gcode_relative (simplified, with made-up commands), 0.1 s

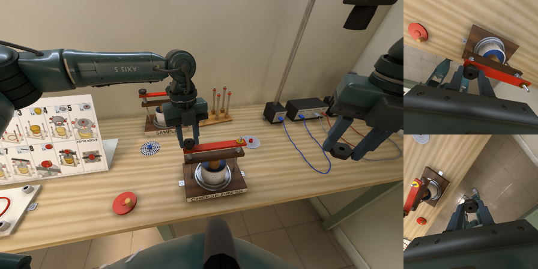R 333 -235 332, 0 0 -100, -42 -91 0, 34. L 439 73 218, -16 -7 -99, 40 -92 0, 33. Base. Head 5 42. Camera 113 7 545, 74 6 -67, 9 -100 0

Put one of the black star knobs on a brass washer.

T1 G91 G1 X0.0 Y0.0 Z0.0 A0.0 B0.0 C0.0 S29.7
T2 G91 G1 X0.0 Y0.0 Z0.0 A0.0 B0.0 C0.0 S46.9
